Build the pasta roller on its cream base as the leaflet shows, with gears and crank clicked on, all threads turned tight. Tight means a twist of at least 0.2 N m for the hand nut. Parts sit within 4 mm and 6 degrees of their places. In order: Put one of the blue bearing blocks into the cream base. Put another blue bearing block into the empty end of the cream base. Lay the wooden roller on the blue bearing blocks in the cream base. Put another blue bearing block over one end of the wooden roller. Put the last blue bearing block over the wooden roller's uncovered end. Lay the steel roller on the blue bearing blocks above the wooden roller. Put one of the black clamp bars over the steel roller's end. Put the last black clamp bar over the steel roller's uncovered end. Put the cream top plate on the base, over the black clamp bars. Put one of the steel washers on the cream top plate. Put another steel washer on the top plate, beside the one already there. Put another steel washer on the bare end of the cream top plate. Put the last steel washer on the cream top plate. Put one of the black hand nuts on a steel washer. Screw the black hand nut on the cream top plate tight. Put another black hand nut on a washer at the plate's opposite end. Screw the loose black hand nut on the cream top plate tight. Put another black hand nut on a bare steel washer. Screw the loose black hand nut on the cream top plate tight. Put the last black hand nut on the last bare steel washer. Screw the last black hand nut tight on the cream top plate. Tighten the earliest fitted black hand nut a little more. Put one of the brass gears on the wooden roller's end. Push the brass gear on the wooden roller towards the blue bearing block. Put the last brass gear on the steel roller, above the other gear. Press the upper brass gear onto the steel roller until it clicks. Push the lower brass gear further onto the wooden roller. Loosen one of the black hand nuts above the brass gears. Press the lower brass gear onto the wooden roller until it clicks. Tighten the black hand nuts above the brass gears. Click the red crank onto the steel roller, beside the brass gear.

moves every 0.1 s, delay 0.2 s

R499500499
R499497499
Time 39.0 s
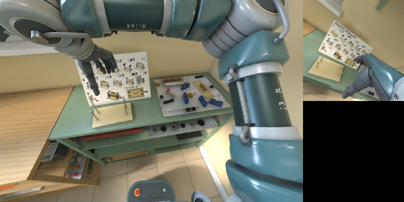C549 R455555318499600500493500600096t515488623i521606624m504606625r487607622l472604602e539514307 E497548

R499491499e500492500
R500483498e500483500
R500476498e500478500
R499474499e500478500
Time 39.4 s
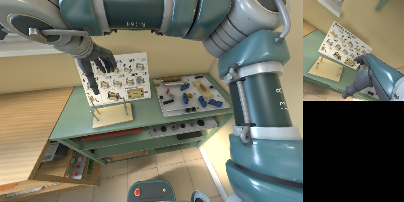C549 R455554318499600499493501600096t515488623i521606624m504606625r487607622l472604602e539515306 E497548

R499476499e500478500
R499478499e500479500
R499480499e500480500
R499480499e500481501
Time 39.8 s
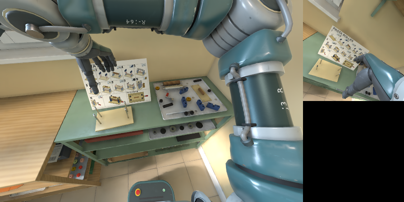C549 R455553318499600499493501600096t515488623i521606624m504606625r487607622l472604602e539515306 E497548

R499483498e500482502
R500490498e500487502
hold
hold
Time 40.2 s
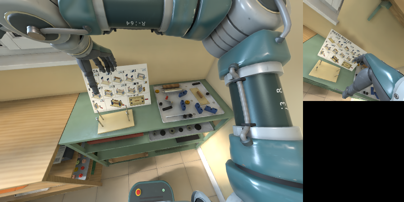C549 R455554318499600499493500600096t515488623i521606624m504606625r487607622l472604602e539515306 E497548

R499500499
hold
hold
B501498505
B504494516
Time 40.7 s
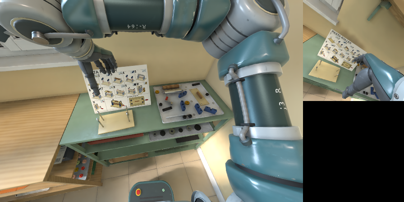C549 R455555318499600499493501600096t515488623i521606624m504606625r487607622l472604602e540515307 E497548

B508489533
B511484548
B514480560
B516478567
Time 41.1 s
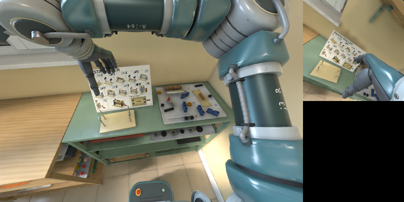C549 R455555319499600500493500600096t515488623i521606624m504606625r487607622l472604602e540515307 E497548

B518477571
B517477569
B515479564
B513482554
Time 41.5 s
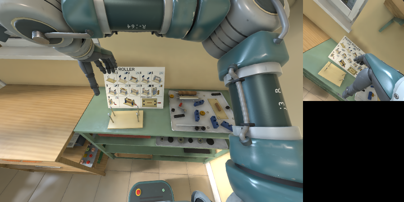C549 R455555319499600499493501600096t515488623i521606624m504606625r487607622l472604602e539515307 E496548

B510486542
B506491527
B502497511
hold
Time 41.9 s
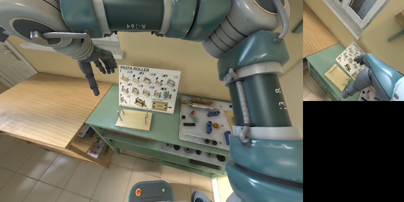C549 R455555318499600499493500600096t515488623i521606624m504606625r487607622l472604602e539514306 E497548

hold
hold
hold
hold
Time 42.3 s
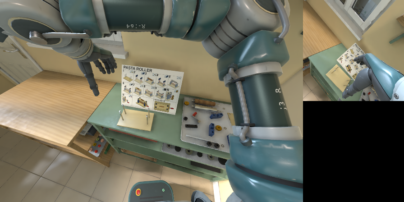C549 R455555318499600500493500600096t515488623i521606624m504606625r487607622l472604602e539514307 E497548

hold
hold
hold
Rr500499500
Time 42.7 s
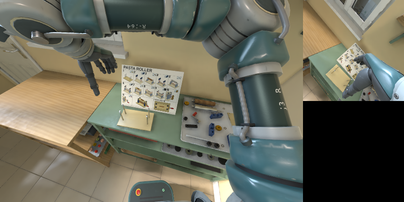C549 R455555318499600499493500600096t515488623i521606624m504606625r487607622l472604602e540514307 E497548

Ri501500500m501500500r500480501l501492504
Ri502500500m502500500r501448487l503463506
Ri502500500r502438457l507439486
Rr502459447l506447460
Rr502486461l505474456
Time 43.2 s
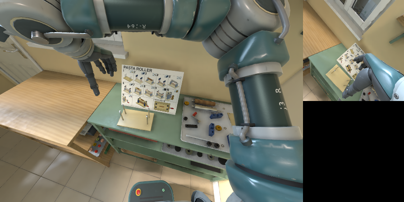C549 R455555318499600499493500600096t515488623i522605624m505606625r488567616l474579609e540514307 E497548

Rr501498487l501496474
Rr500500498l500500492
R500501498499500500500t500502501i500494501m500497500r500500497l500500495
R501504496495500503500t500508501i500489501m500492500
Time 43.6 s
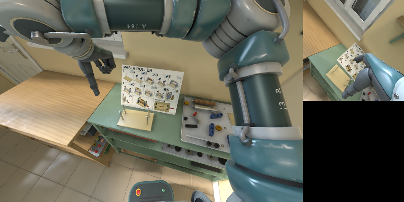C549 R455555318499600499493500600096t515488623i523606624m506606625r490540569l479539564e540514307 E497548

R503508494489500507500t500511501i501486501m500488500
R506513491483500511500t500512501i501488500m500488500
R508517489478500514500t500512500i500489500m500488500
R510518488476501516500t500512500i500489500m500488500
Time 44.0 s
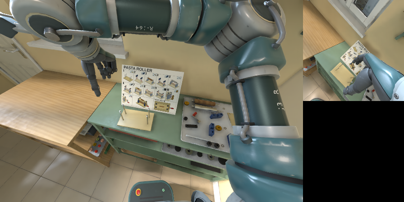C549 R456557317492599488493511599082t515497624i524592626m506596625r490540566l479539560e543518308 E497548

R511516488475501516500t500512500i500488500m501488500
R511514489475502516500t500512500i500488500m501488500
R512512490475503516500t500511500i500495500m500488500
R513510491476504517500t500509500i500495500m500495500
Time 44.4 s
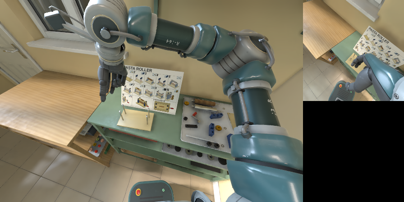C549 R459564311471584455487543589053t515512625i524578626m506581625r490540566l479539560e556533313 E497548

R515508492476504517500t500502500m500495500
R517506494476505517500t500503500
R518504495476507517500t500508499i499495499m500494499r500501499l500501499
R519502497477508516500t500502500i500499500m500499500r500501500l500500499
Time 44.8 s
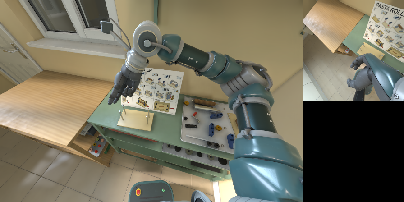C549 R465567307450553432478568569036t515520625i524571626m507572625r490540566l479539560e571552312 E497548

R520501498477508516500i500501500
R522499500477509517500r500500501
R523498502477510516500
R525496504478511516500
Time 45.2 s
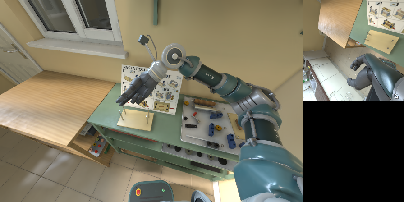C549 R474566306433513427466582546032t515523624i524570625m507570625r490541566l478539559e585569304 E497548

R525495506478512516500
R526494509478512515500
R527493512478513515500
R529492515479514515500e524508463
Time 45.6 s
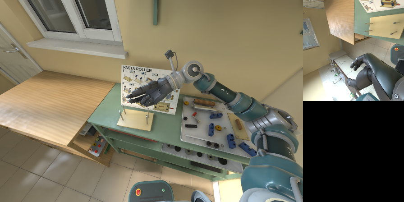C549 R485563310423473442452584525033t515523625i524571625m507570625r490540566l478539559e599580290 E497548

R530492517479515515500e522504464
R531492520479515515500
R532492523479515515500
R534492526480516514500
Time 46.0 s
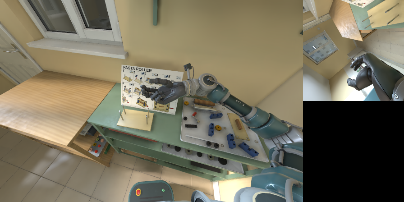C549 R498559319423442472438578510033t515523625i524571625m507570625r490540566l478539559e609584275 E497548

R535494527480517514500
R536495528480517514500
R538497530480517514500
R540500531480518514500
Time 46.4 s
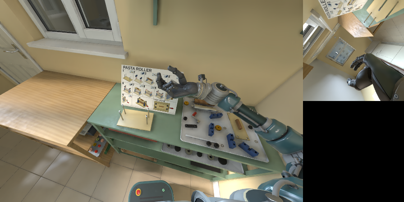C549 R514555332436424510424565505033t515523625i524571625m507570625r490540566l478539559e615584262 E497548

R541502532480518513500
R542505531480518513500
R543508530480518513500
R544511528481518513500
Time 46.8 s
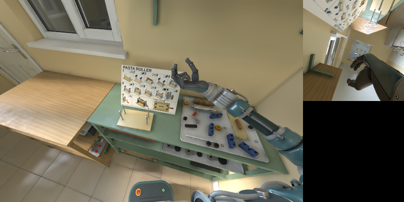C549 R533555348459423548414551508033t515523625i524571625m507570625r490540566l478539559e618584253 E497548

R545513527481518513500
R546517524480518513500
R545520522480518513500
R545524518480517513500
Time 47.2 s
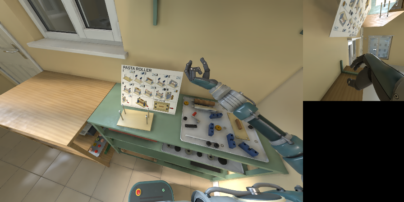C549 R554561362489436576409538519033t515523625i524571625m507570625r490540566l478539559e618587247 E497548

R545526515480517513500
R544529511479517513500e497509493
R542531507478516513500e497508495
R539534503478515513500
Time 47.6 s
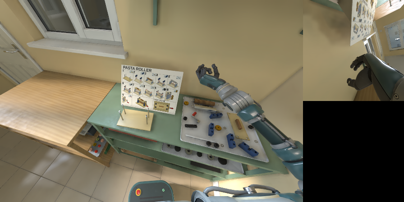C549 R575573370520463591409528532033t515523625i524571625m507570625r490540566l478539559e617591243 E497548

R536535499478515513500
R533537495477514513500
R530538491477513514500
R526537486477512514500
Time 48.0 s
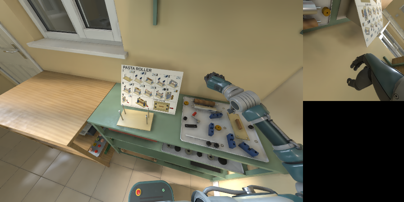C549 R594590372544501590412523543033t515523625i524571625m507570625r490540566l478539559e616594242 E497548

R521537482477511515500e506486497
R516536478476509515500e506485497
R511535475476508515500e506483498
R506532473476507516500e506483499
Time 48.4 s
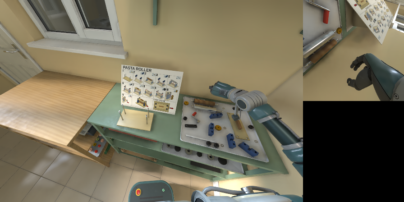C549 R605608365553541574415520550033t515523625i524571625m507570625r490540566l478539559e618589240 E497548

R502530470475505517500e505486499
R497525467476503517500
R493521465476502518500
R489516464477500519500
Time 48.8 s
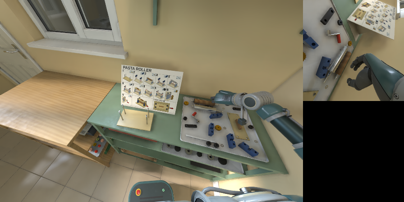C549 R607624353544575549415517550033t515523625i524571625m507570625r490540566l478539559e620583239 E497548

R487511463477498519500
R485507464479496519500
R485504466481496517500
R487502473485497514500
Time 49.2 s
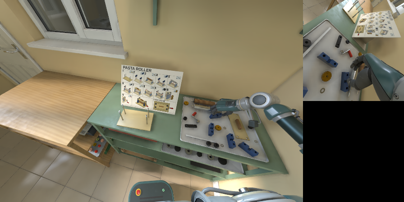C549 R602631336519596520411509544033t515523625i524571625m507570625r490540566l478539559e621581239 E497548

R490501481489498510500
R494500490494498505500
hold
R499499499500500500500
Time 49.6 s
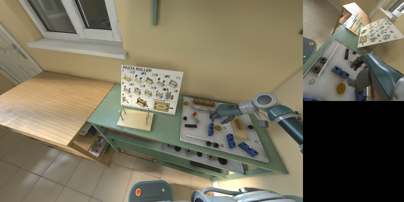C549 R596633326500600501408500539033t515523625i524571625m507570625r490540566l478539559e621582239 E497548

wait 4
R498499498
hold
hold
hold
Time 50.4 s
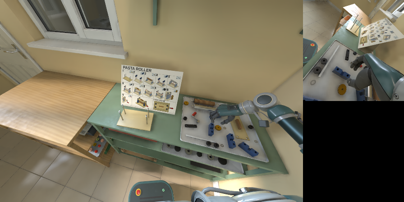C549 R596633326500600500408500538033t515523625i524571625m507570625r490540566l478539559e621582239 E497548

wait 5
R498509500
R497519501500501500500
R497525502
R498527502500501500500t500504500i500497500m500497500
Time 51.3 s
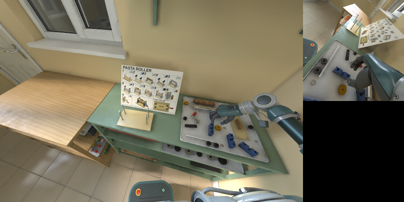C549 R596634326500600500408500538033t515523625i524571625m507570625r490540566l478539559e620583239 E497548

R499524501t500510500i500491500m500491500
R499518499t500504500i500496500m500497500
R499509499t500507498i500497499m500497499r500500499
Rt500502500i500497500m500497500r499500500
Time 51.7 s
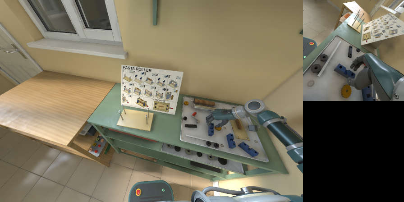C549 R595645327500600499408500540026t515526625i524568626m507567625r490540566l478539559e618588240 E497548

Rt500503500i500496500m500495500r499500500
Ri500496500
Ri500499499m500499499
Rt501509497i499497499m499497498r501500498l501501499
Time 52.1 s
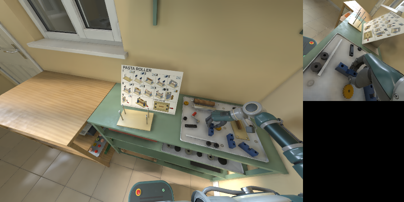C549 R595648327500600500408500539017t515531624i524563625m507563625r490540566l478539559e618590240 E497548

Rt501516495i499494498m499494497r501500497l501500497
Rt502518494i499492498m499492497l501501497
R499497499m500491497r500500497
R498487499t501516495i499491498r500500497l501500498
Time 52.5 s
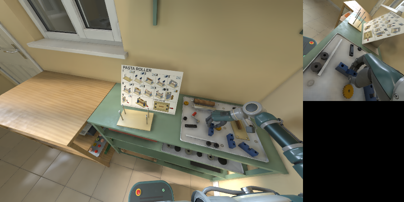C549 R595648327500600500408500540014t516533624i523562625m506562625r490540564l479539558e618590240 E497548

R494476499i498491497l500500498e506485499
R478469501r500500497l500500498
R461468504
R451469506t501517494r500500497l500501498
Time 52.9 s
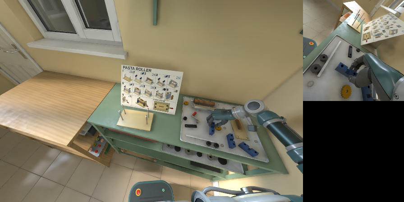C549 R594643327500600500408500539013t515533624i524561625m506561625r491540561l479539555e619587240 E497548

R448470508500499500500
R448471508
R447472507501499500500r499501499l500501499
R447472507
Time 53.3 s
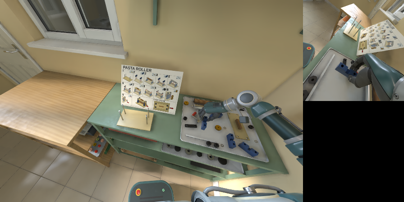C549 R575629330500600500408500539013t515533624i523561625m506561625r491540558l479540553e619584245 E497548

R447472507500499500500
R446476508500498500500r500501499l500501499
R443480509501497500500
R441486509501497500500
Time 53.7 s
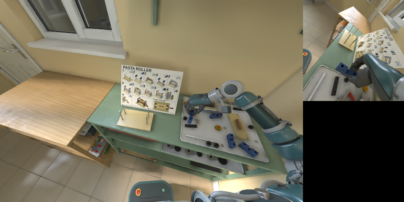C549 R553618333500600500407500537013t515533624i523561625m506561625r490541557l478541552e614590258 E497548

R441492509501496500500r500502499
R441497509500495500500
R441500508500494501500
R440502508501494501500
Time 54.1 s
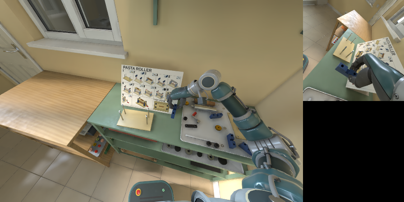C549 R528612336500600500405500532013t515533624i523561625m506561625r490542556l478542551e600598277 E497548

R441503508501494500500
R443503508501494500500
R449504508501495500500
R465508505500496501500
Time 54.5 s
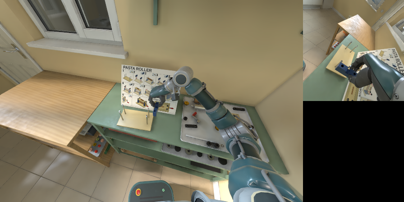C549 R502612340500600500403500524013t515533624i523561625m506561625r490543556l478542551e582602292 E497548

R481512501500498501500
R493509500
hold
hold
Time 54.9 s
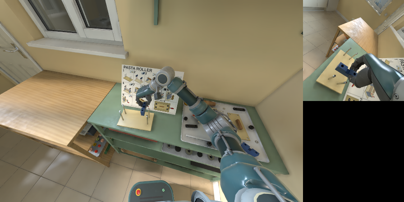C549 R487616342500600500402500518013t515533624i523561625m506561625r490543556l478542551e571603298 E497548

hold
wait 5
R500499498
R503500498i500493497
R505500498499499500500
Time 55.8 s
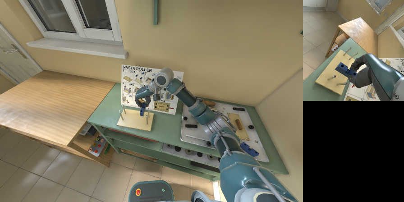C549 R486617343500600500402500518013t515533624i523561625m506561625r490543556l478542551e570604298 E497548

R505500498499499501500
R504500499
R504500498499500501500
R505499498
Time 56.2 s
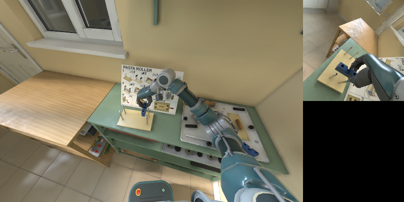C549 R489617342499600499402499517013t515533624i524561625m507561625r490543556l478542551e571604297 E497548

R505499498499499501500
R505500499
R505501499
R505500498499500501500
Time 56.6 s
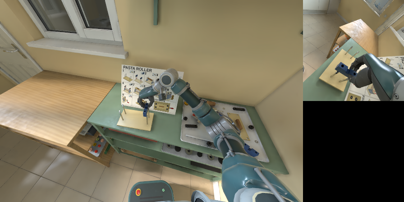C549 R491617342497600498401498517013t515533624i524561625m507561625r490543556l478542551e573604296 E497548

R504500498
R501502500
R499504500
R498504500
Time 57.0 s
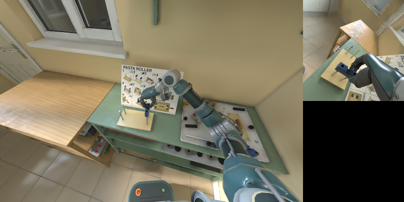C549 R493618342496600497401497516013t515533624i524561625m507561625r490543556l478542551e575604295 E497548

R499503499
R499504499
R500506499
R499499499
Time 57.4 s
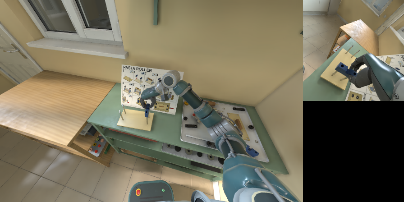C549 R493619342496600497401497517013t515533624i524561625m507561625r490543556l478542551e575605294 E497548

hold
hold
hold
hold
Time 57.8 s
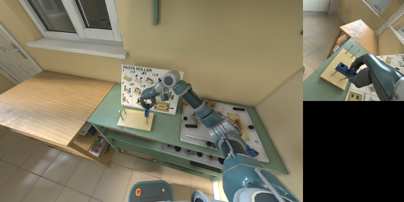C549 R493619342496600497401497517013t515533624i524561625m507561625r490543556l478542551e575605294 E497548

hold
R495495500
R490491500501499499500
R485491501
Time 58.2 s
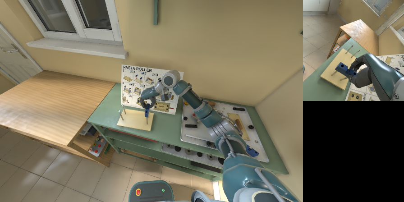C549 R493619342496600497401497517013t515533624i524561625m507561625r490543556l478542551e575605294 E497548

R483495500501500499500
R489498500
R495499499
R499499499500500500500
